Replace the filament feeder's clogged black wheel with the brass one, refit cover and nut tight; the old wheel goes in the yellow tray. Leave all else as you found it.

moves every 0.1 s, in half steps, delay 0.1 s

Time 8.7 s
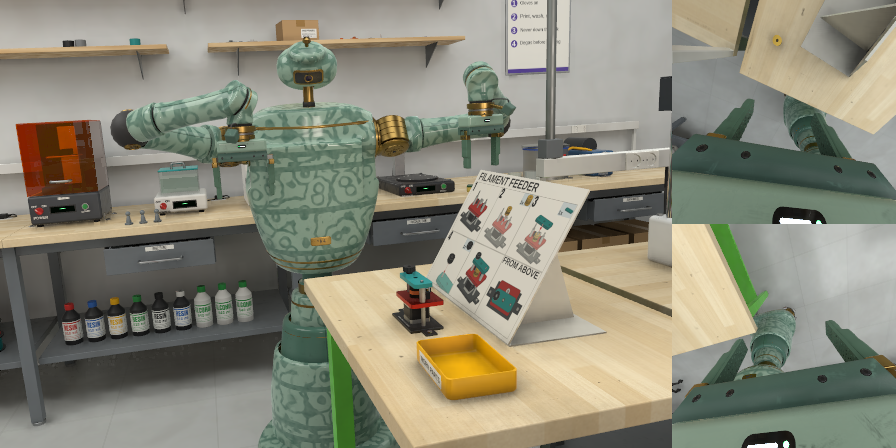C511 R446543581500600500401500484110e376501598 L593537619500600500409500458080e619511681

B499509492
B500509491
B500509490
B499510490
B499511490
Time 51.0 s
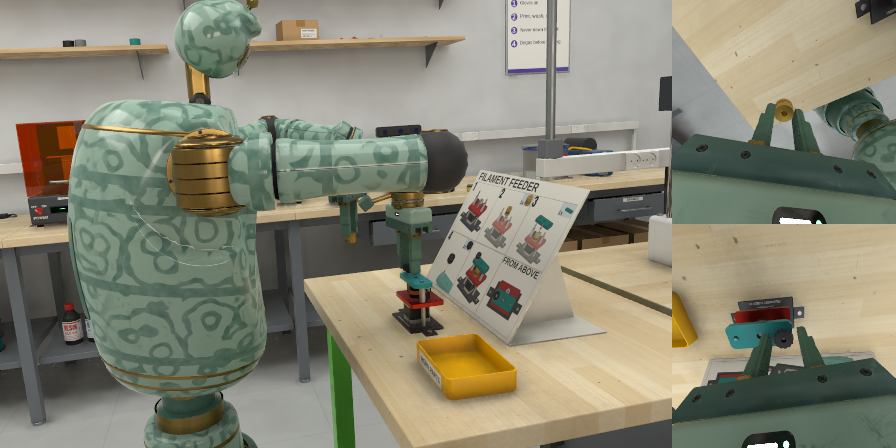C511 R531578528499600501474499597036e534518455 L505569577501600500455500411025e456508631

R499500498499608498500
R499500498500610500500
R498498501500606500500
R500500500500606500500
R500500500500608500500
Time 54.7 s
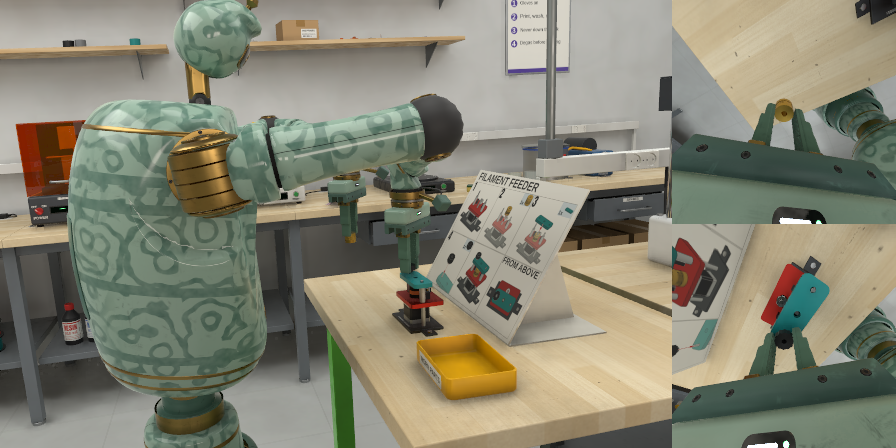C511 R531579528499600500453500412024e532506457 L505569577501600500455500411025e456508631

R498498501502392499500
R498498501502392499500
R498498501500390500500
R498498501500398500512
R498498501500438500500
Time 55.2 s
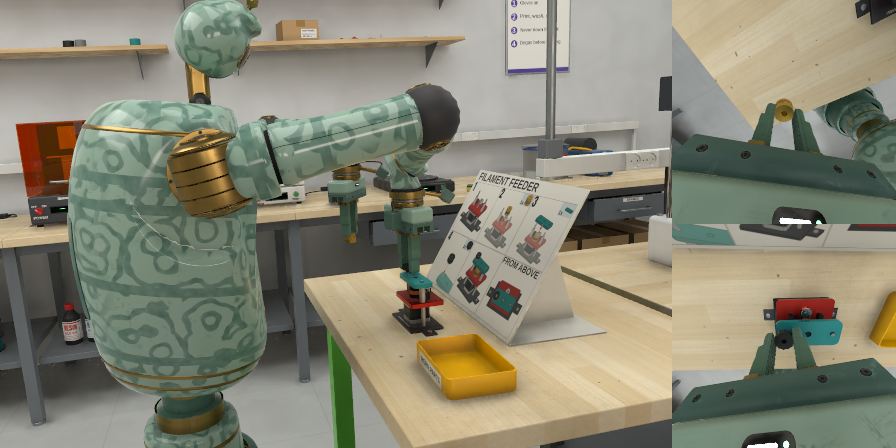C511 R531579528499600500551501414029e532502458 L505569577501600500455500411025e456508631

R499498498500478500500
hold
hold
hold
R500500500500546500500
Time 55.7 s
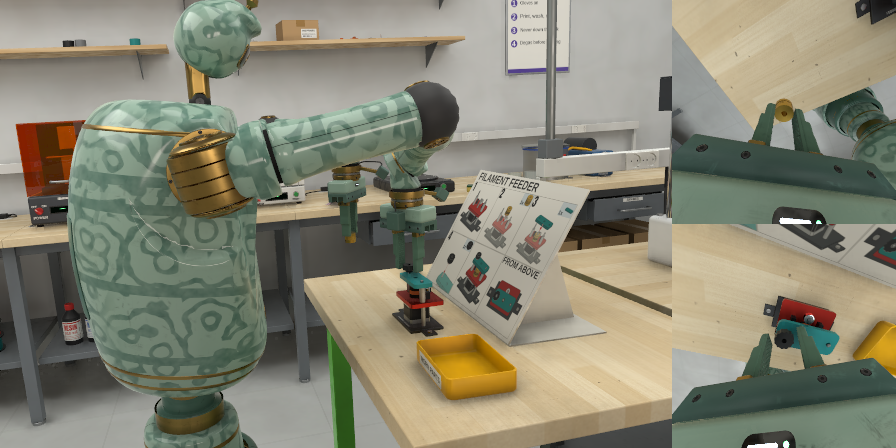C511 R531578528499600500566501425036e531501458 L505569577501600500455500411025e456508631

R500500500500592500500
R500500500500610500500e505518492
R499498498500608500500
R497500499500608500500
R497500499502608499500
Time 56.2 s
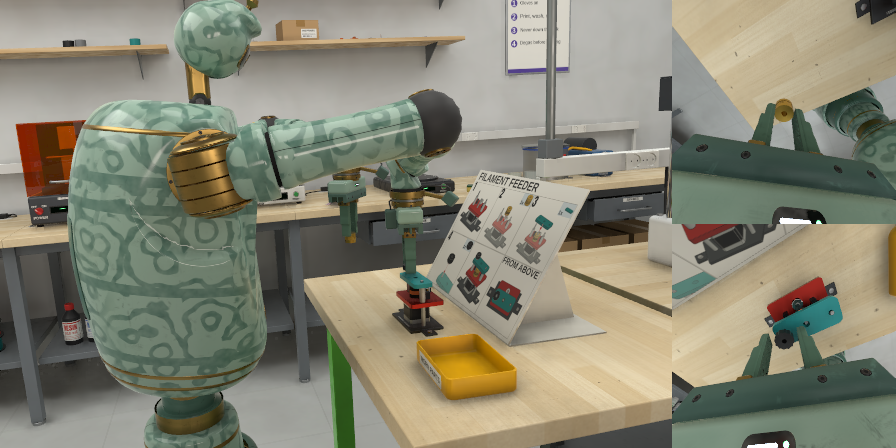C511 R531578528499600500487500401036e532504457 L505569577501600500455500411025e456508631

R498500501502610499500
R500500500500610500500
R499498498500610500500
R499498498500610500500
R499500498500608500500
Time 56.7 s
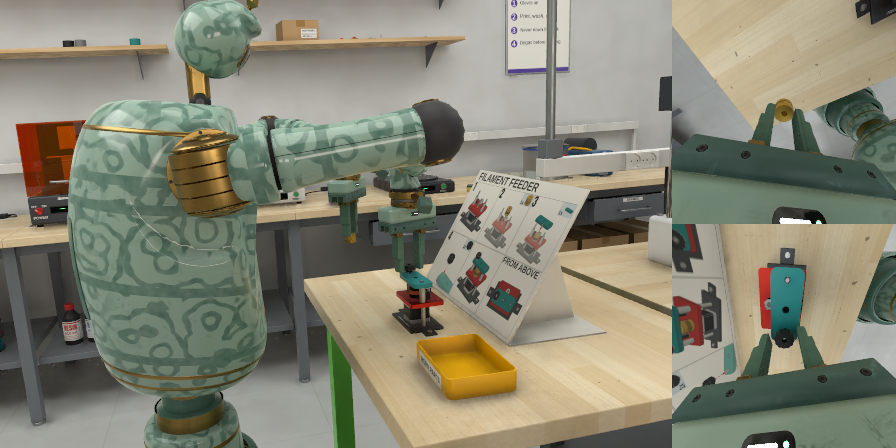C511 R531578528499600500408500460036e533508457 L505569577501600500455500411025e456508631

R500500500500610500500
R500500500500608500500
R498498501500610500500e502526499
R497500499500608500500
R499500498500610500500
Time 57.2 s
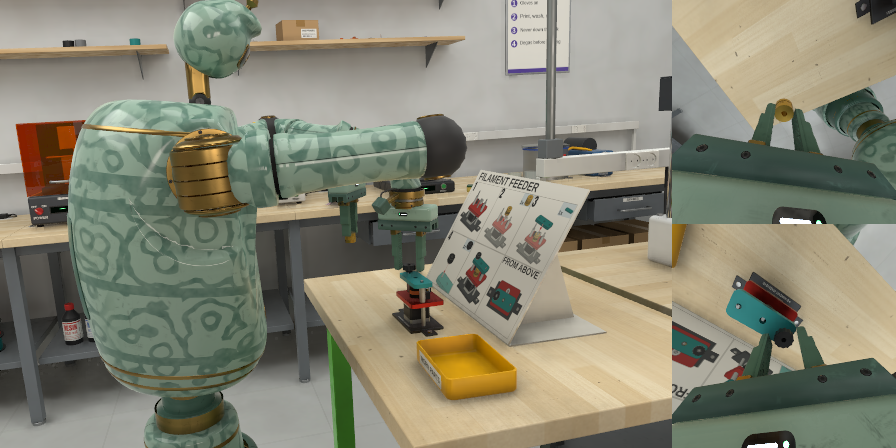C511 R531578528499600500419499558036e533513456 L505569577501600500455500411025e456508631

R499500498500610500500
R500500500500610500500
R497500499500610500500
R497498499499610498500
R497500499499608498500
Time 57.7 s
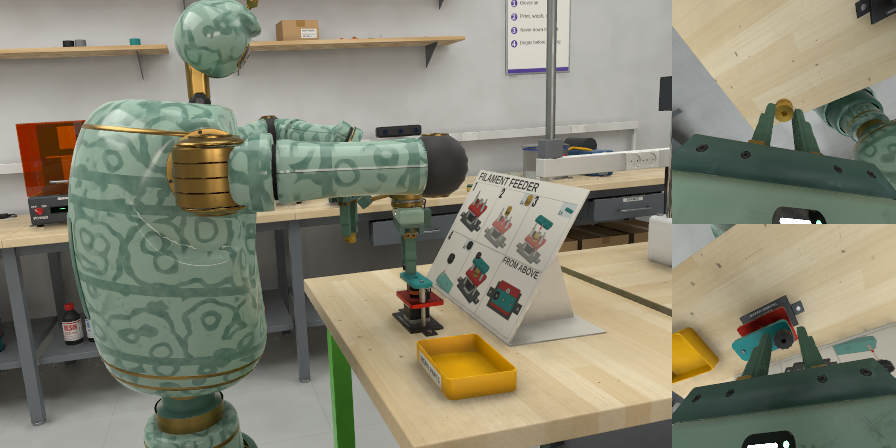C511 R531578528499600501518499598036e533520455 L505569577501600500455500411025e456508631

R500500500500608500500
R500500500500608500500
R499500498500602500500e497530502
R497500499500564500500
R497500499500522500500
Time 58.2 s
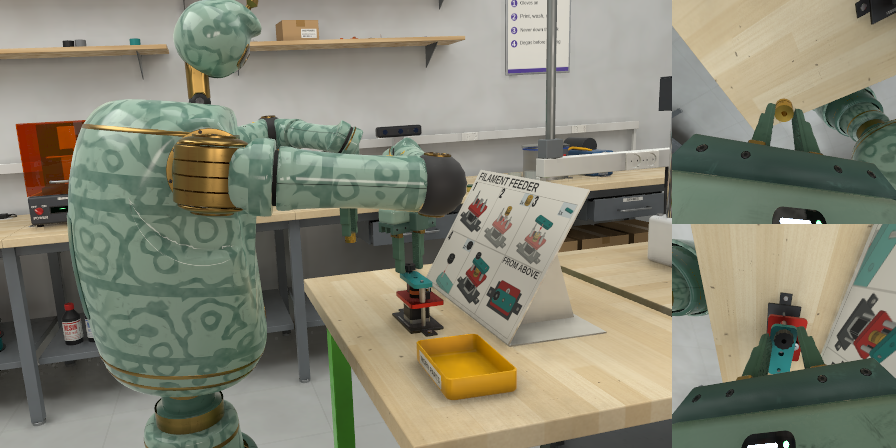C511 R531578528499600501587500550036e533526455 L505569577501600500455500411025e456508631

hold
R500498500500500500464
hold
hold
hold
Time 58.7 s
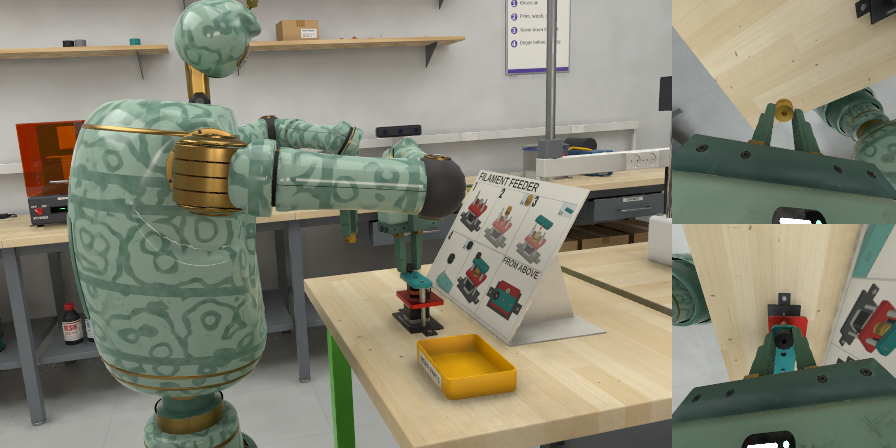C511 R531578528499600501589500546024e533527455 L505569577501600500455500411025e456508631

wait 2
R499496498
R499494498500492500500
R499494498500454500500
R500492500500414500500
R500492500500396500500
R500492500500394500500
